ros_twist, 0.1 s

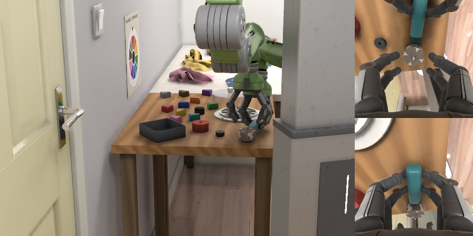R 482 -27 21, -17 11 -98, -55 -84 0, 20, tips 18 -18 146, 18 19 146, -18 19 145, -18 -18 145. L 383 37 76, 0 0 -100, -47 -88 0, 56, tips 18 36 147, 18 -36 146, -18 -36 146, -18 36 146. Base. Camera -1298 652 591, 94 -22 -28, -23 -97 -2

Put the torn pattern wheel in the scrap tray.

right_twist: {linear: {x: 0.000, y: 0.000, z: 0.000}, angular: {x: 0.00, y: 0.00, z: 0.00}}
right_gripper: {position: 0.006}
right_thumb: {thumb_x: 0.000, thumb_y: 0.000, thumb_z: 0.000}
right_index: {index_x: 0.000, index_y: 0.000, index_z: 0.000}
right_middle: {middle_x: 0.000, middle_y: 0.000, middle_z: 0.000}
right_ring: {ring_x: 0.000, ring_y: 0.000, ring_z: 0.000}
left_twist: {linear: {x: 0.000, y: -0.003, z: -0.047}, angular: {x: 0.00, y: 0.00, z: 0.35}}
left_gripper: {position: 0.055}
left_thumb: {thumb_x: 0.000, thumb_y: 0.000, thumb_z: 0.000}
left_index: {index_x: 0.000, index_y: 0.014, index_z: 0.000}
left_middle: {middle_x: 0.000, middle_y: 0.000, middle_z: 0.000}
left_ring: {ring_x: 0.000, ring_y: 0.000, ring_z: 0.000}
cmd_vel: {linear: {x: 0.000, y: 0.000}, angular: {z: 0.00}}
